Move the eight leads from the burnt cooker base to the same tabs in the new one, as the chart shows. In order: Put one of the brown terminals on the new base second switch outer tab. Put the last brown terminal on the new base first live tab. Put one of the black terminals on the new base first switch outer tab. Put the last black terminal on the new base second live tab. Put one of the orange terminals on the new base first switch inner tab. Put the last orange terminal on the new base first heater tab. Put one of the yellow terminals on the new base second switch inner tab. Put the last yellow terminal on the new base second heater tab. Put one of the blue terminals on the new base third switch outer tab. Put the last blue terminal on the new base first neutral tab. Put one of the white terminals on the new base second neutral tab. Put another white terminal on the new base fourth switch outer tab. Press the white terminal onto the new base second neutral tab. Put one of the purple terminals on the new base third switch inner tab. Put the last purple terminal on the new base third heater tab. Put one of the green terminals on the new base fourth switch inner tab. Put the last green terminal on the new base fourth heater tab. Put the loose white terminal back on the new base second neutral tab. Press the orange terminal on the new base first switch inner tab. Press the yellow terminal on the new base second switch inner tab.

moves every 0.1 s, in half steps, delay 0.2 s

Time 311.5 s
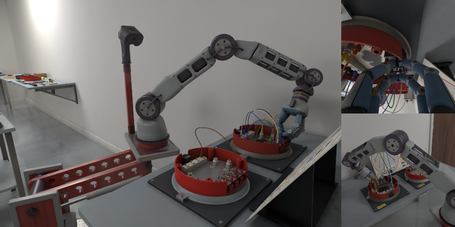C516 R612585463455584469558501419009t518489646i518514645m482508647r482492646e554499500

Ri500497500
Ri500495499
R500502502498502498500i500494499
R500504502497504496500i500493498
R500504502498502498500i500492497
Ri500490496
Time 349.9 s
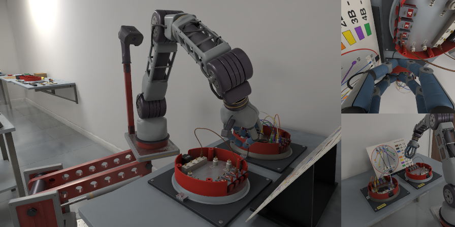C516 R549561402535583544416506554000t518492647i518508646m482506646r482492647e495479459

R478468516476444466500
R475474519476446466500
R471478521475446464500
R470484526475444464500
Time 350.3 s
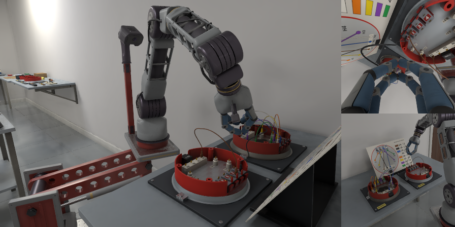C516 R546553405537581545407536513000t518492647i518508646m482506646r482492647e491475463

R470488526473446464500
R468492526474446466500
R466496526472446466500
R466500528471446464500
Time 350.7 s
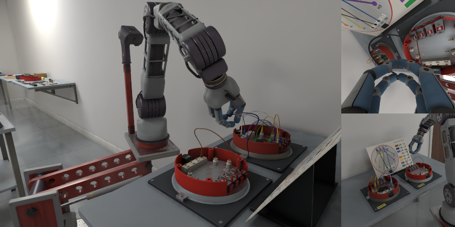C516 R539549410541579545424557468000t518492647i518508646m482506646r482492647e487471469

R464500529471446464500
R466500526471446464500
R466500526471448464500
R466500526469448465500
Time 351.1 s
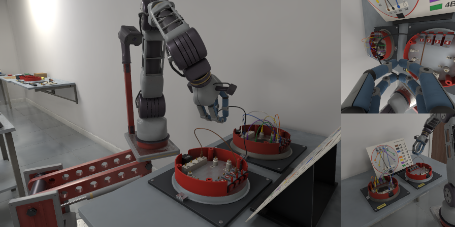C516 R531549416543578546462562431000t518492647i518508646m482506646r482492647e482468475

R464500527469448463500
R466500528469448463500
R466500528468448465500
R466500528468448465500
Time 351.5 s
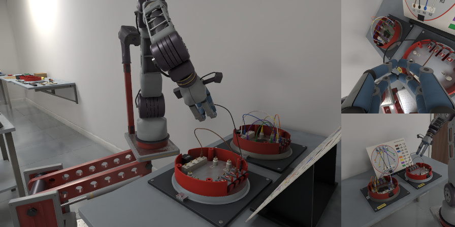C516 R524549422547575546509548413000t518493647i518508646m482506646r482492647e479466480

R466502526468450465500
R468504524470452467500
R475512519475460474500
R482522515482470481500
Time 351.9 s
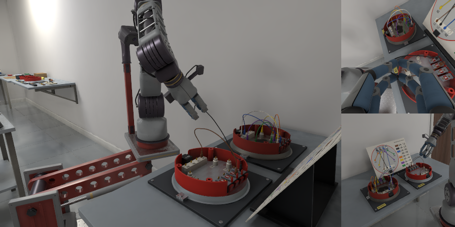C516 R516549428550574546551518416000t518493646i518508646m482506646r482492647e476464485

R489528508490482488500
R494530503495492495500
R500518500
R500506500
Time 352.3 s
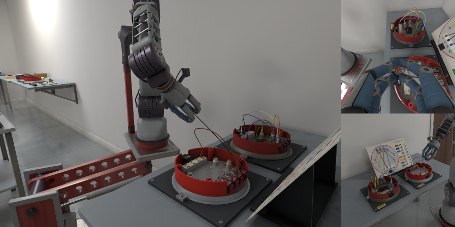C516 R513554430550572547567501426000t518493646i518508646m482506646r482492647e475464484

hold
hold
R493510495
R484522489
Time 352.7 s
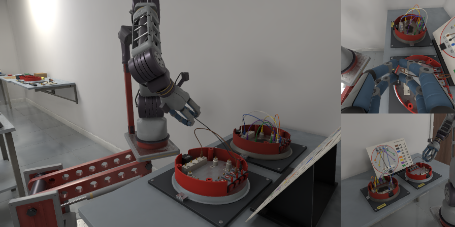C516 R513556430550573547568501426000t518493646i518508646m482506646r482492647e475464483

R477534484500500502500
R477542482
R483550483
R494552489
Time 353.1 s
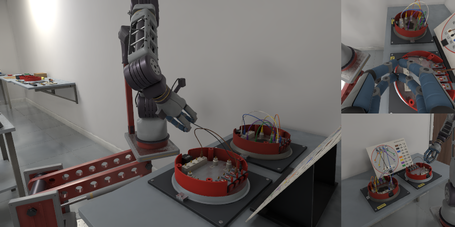C516 R509563427550573547568502426000t518493646i518508646m482506646r482492647e474466478

R505548495
R516540501
R523532506
R526528510
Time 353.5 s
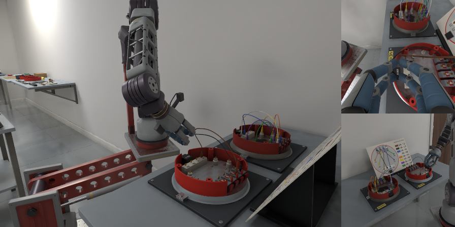C516 R509573426550573547568502426000t518493646i518508646m482506646r482492647e475469471

R522522508
R517516505
R509508503
R502502502
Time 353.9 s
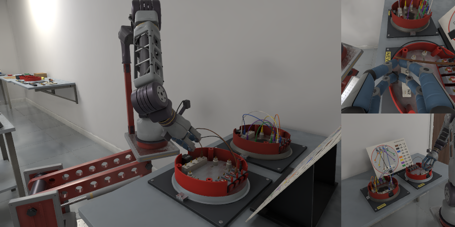C516 R514578428549573547568502426000t518493646i518508646m482506646r482492647e477470469

hold
hold
R506504497498500500500
R511510496496502499500
R517514495495502497500
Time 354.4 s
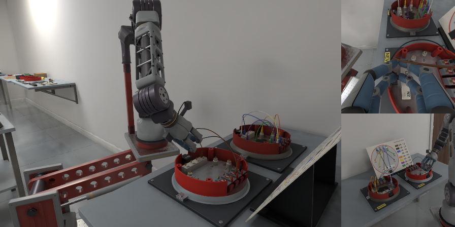C516 R515579427549573547568501426000t518493646i518508646m482506646r482492647e477470469

R519514495497504496500
R516514501
R513512506498502498500
R509512505
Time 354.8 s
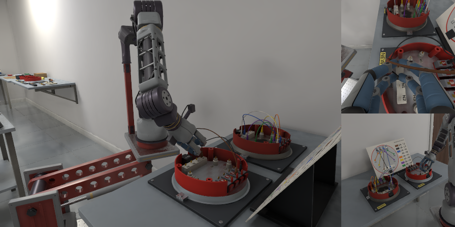C516 R519582427552573544566499425000t518493646i518508646m482506646r482492647e478471468

R505512503
R500510502
R500506500
R502504500
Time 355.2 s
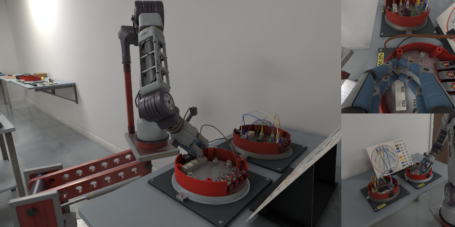C516 R520584428552573543566497425000t518493646i518508646m482506646r482492647e479471467

hold
R500502498
R498502498
R498502500
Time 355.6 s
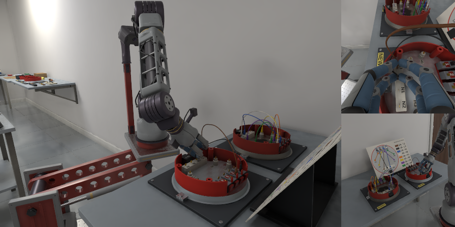C516 R520585428552573543566498425000t518493646i518508646m482506646r482491647e479472467

R499500504
hold
hold
hold
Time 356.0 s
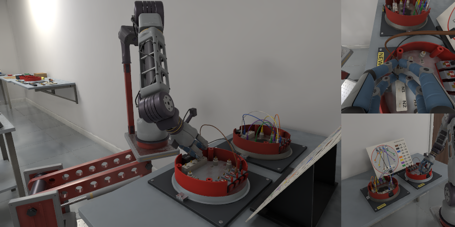C516 R520585428552573543566497425000t518493646i518508646m482506646r482492647e478471467

R500502500
R500510500
R500518502
R501524504
R501524504
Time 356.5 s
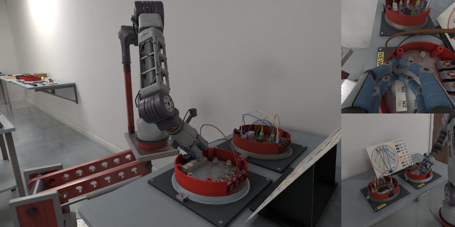C516 R520586428553573543566497425000t518493646i518508646m482506646r482492646e479472466

R500522502
hold
hold
R500520502
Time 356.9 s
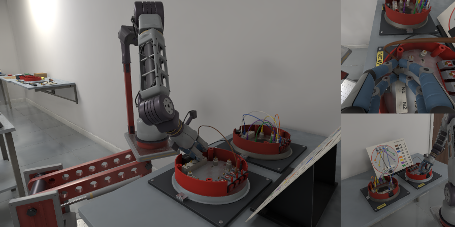C516 R520587428553573543566497425000t518493646i518508646m482507646r482492646e479472466

R500512502
R498504500
R498502500
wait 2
Rm500472482r500529481
Rm500511500r500489499
Rm500511499
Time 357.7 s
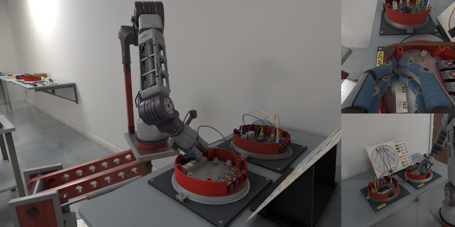C516 R520586428553573543566497425000t518493647i518508646m482507646r482492646e479472466

Rm500511498r500489498
Rm500507500r500486500
Rm500498501r500486503
Rm500494502r500491505
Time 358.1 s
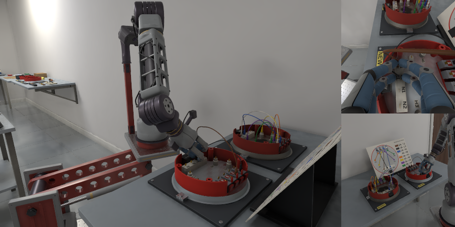C516 R520586428552573543566497425000t518492647i518508646m482518645r482486642e479472466

Rr500500504
Rr500506503
Rr500509502
Rm500499500r500508502
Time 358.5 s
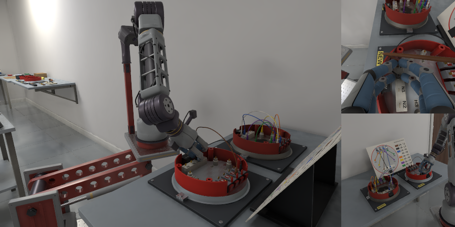C516 R520586428552573543566497425000t518492647i518509646m482512647r482488645e479472466

Rm500498500r500503503
Rm500497500r500498502
R500500498m500496500r500493500
R497498496r500489498
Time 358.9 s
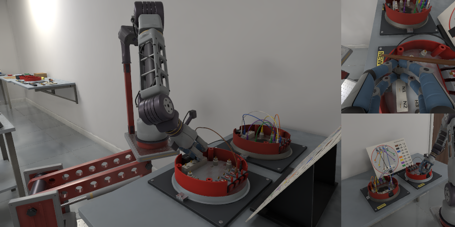C516 R520586428552573543566498425000t518492647i518509646m482511647r482491648e479472466

R495494495m500497499r500489498
R493490493m500499498r500489497
R493486493m500500498r500490498
R491482495m500502498r500499500
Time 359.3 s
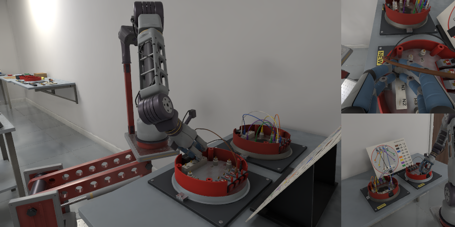C516 R519585427552573543566497425000t518492647i518509646m482509647r482482645e478472466

R492482499m500503500r500505502
R494490501m500503501r500507502
hold
Rm500502501
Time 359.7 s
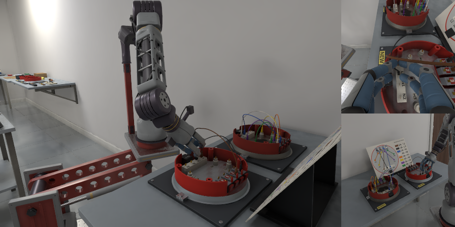C516 R517582426552573543566497425000t518492647i518509646m482511645r482482646e477471468

R500498500
R494494503
R489488506
R486482498
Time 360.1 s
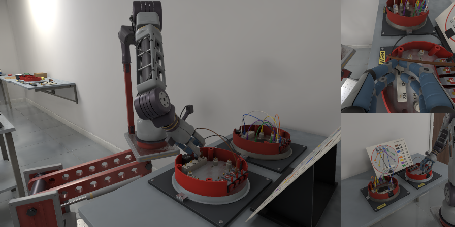C516 R517581426552573543566497425000t518492647i518509646m482513646r482485646e477471468

R484476489
R476468480
R469458475
R464450470r500501501
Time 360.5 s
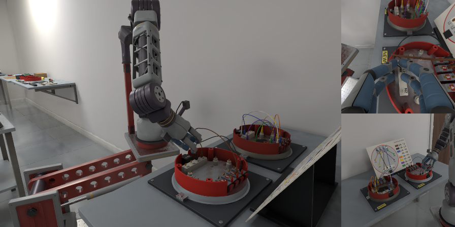C516 R513576424552573543566497425000t518492647i518508646m482513646r482485646e475470470

R460444468
R458442467
R457442465
R462448468
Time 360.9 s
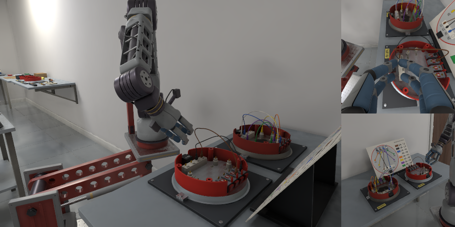C516 R504564417552573543566497425000t518492647i518508646m482513646r482485647e472469472

R472458477
R485478486
R495494495
hold
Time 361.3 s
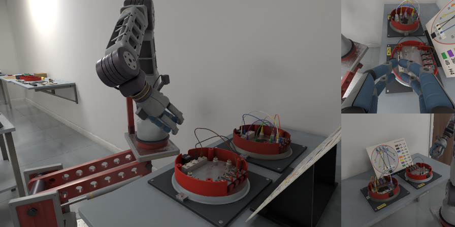C516 R498555412552573543566497425000t518492647i518508646m482513646r482486647e470469471

hold
R511486506498500502500t500502500i500499500m500499500r500503500
R524474512497500507500t500504500i500496500m500496500r500506500
R547472522492500514500
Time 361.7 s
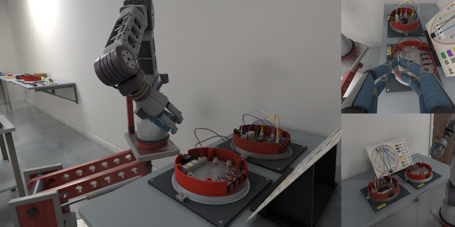C516 R498554412552574543566498425000t518493647i518508646m482513646r482486647e470469472

R566480531489502518500i500496500m500496500r500506500
R584488540486502523500m500496500r500506499
R591494545484502525500m500496500
R595496546484502525500i500497499m500498500r500501499
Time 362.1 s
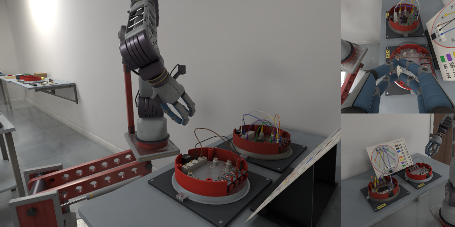C516 R512550419542583536565500424000t518494647i518507648m482508646r482493647e476464484

R595498546484504525500t500505498i500492497m500495498r500506498
R595498544484504525500
R593498547484502525500r500506498
R595498546484502525500m500496498r500505498
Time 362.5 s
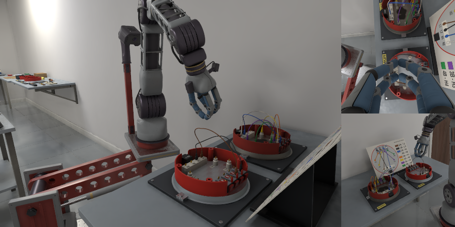C516 R532550429525594525563504423000t518494647i518507647m482507647r482494647e481461496

R595498546484504525500i500493497
R595500544484504525500
R595500544482504525500
R595500546482504523500i500494497
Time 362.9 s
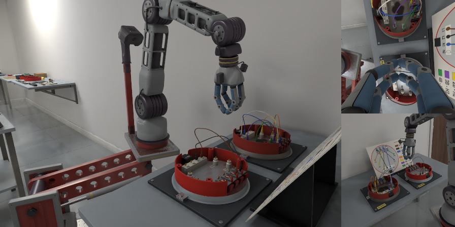C516 R552549439506599512561506421000t518494647i518507647m482507646r482495647e488461499

R595500546482504523500
R595500544484504523500t500504498
R595502546484502523500
R595502546482502525500
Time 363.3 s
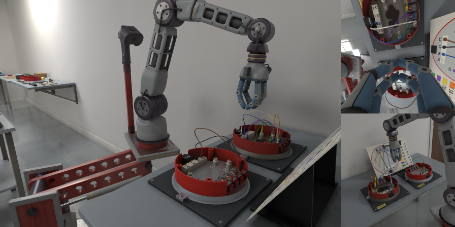C516 R573549449487599498557506418000t518495647i518507647m482507646r482495647e503465499

R595502546482504525500
R595506544482504523500t500503498m500496498
R593510543482502523500i500495497
R588522541482502523500r500504498
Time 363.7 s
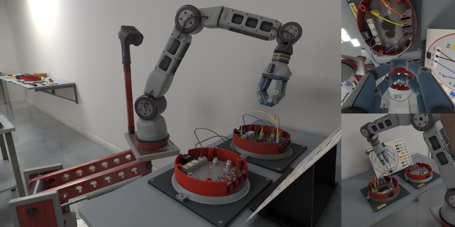C516 R593550459469594485555505416000t518494647i518507647m482507646r482495647e525474499

R582538539482504523500
R566560531480502524500i500495498
R549578524480502524500
R529584515483502519500i500495498
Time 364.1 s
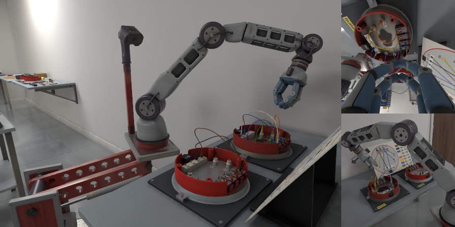C516 R610557467452583473552502415000t518494647i518507646m482508646r482495646e548492502

R514584508488500514500t500503498
R504564501493500507500
R502546500m500497498
R500522500500500500500t500509496i500488494m500489495r500511494
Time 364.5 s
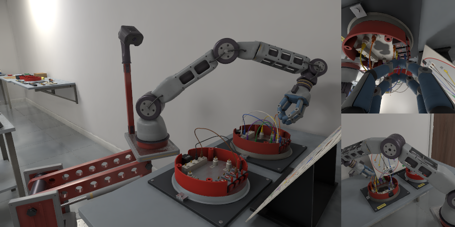C516 R614574469443574465551499414000t518494646i518507646m482507646r482495646e559504504

R500508500t500520489i500472483m500473484r500527483
Rt500530480i500460469m500461471r500539470
Rt500530479i500459468m500461470r500539469
Rt500514491i500475484m500461470
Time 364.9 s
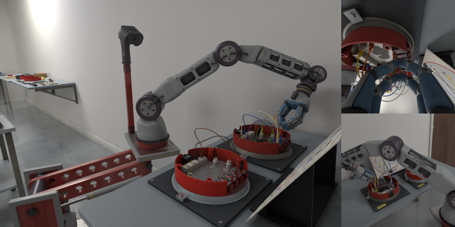C516 R614577469443574465551499414000t518496645i518506646m482506645r482497645e559505504

Rt500490501i500508501
hold
Ri500508501
hold
hold
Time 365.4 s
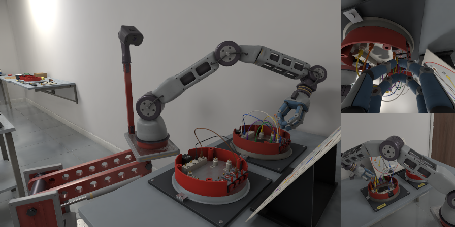C516 R614577469443574465551499414008t518488646i518512646m482506645r482497645e559505504

hold
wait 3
R494508503498496500500
R487516506498490500500
R485520509500486500500
